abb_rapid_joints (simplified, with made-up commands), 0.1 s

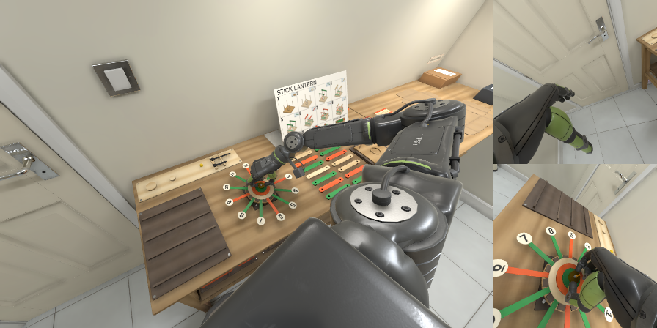R joints 65 88 -97 109 114 -33 -59, 346 -357 36, -1 0 -100, 56 83 0, 11, tips 18 29 106, 17 65 108, 6 44 65, -10 42 57, -22 41 52. L joints -25 73 70 113 86 -99 8, 323 493 344, 0 0 -100, -100 0 0, 96, tips 15 12 123, 21 -106 124, 4 -106 125, -13 -107 122, -28 -104 102. Torso joints 445. Base. Head -41 48. Camera 79 -51 607, 51 -44 -74, -66 -75 0
T_ROB_R: MoveAbsJ [64.5,88.4,-97.1,108.8,114.5,-32.8,-58.7], v10, fine, tool0;
T_ROB_R: g_MoveTo 10.8;
T_ROB_R: Set_thumb [17.8,28.7,106.4];
T_ROB_R: Set_index [17.5,64.7,108.0];
T_ROB_R: Set_middle [6.3,44.3,64.6];
T_ROB_R: Set_ring [-10.3,42.4,57.3];
T_ROB_R: Set_little [-21.7,41.4,51.9];
T_ROB_L: MoveAbsJ [-24.7,73.5,69.6,113.5,85.7,-99.4,8.0], v10, fine, tool0;
T_ROB_L: g_MoveTo 96.0;
T_ROB_L: Set_thumb [15.0,12.0,123.1];
T_ROB_L: Set_index [21.1,-105.6,124.2];
T_ROB_L: Set_middle [4.0,-106.2,125.3];
T_ROB_L: Set_ring [-12.6,-106.9,121.5];
T_ROB_L: Set_little [-28.2,-104.4,102.2];
Set_torso [445.1];
Set_base [0.0,0.0,0.0];
Set_head [-41.1,47.9];

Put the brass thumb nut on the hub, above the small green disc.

T_ROB_R: MoveAbsJ [63.1,90.8,-97.7,113.7,99.7,-25.0,-36.7], v200, fine, tool0;
T_ROB_R: g_MoveTo 6.8;
T_ROB_R: Set_thumb [17.5,30.2,105.1];
T_ROB_R: Set_index [18.7,60.2,105.9];
T_ROB_R: Set_middle [6.3,44.3,64.5];
T_ROB_R: Set_ring [-10.6,41.8,57.2];
T_ROB_R: Set_little [-21.2,41.0,52.1];
